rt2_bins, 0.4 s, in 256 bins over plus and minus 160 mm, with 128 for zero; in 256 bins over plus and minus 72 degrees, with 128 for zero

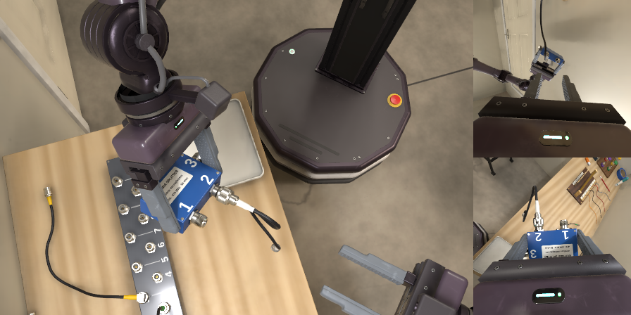R 638 -75 329, 38 50 -78, 91 -4 42, 89. L 641 121 341, 0 -100 -8, 100 0 0, 40. Camera 725 31 895, -26 -14 -96, -48 88 0

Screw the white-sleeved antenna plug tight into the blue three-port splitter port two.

0 144 136 128 128 128 128 93 128 128 128 128 128 128 163
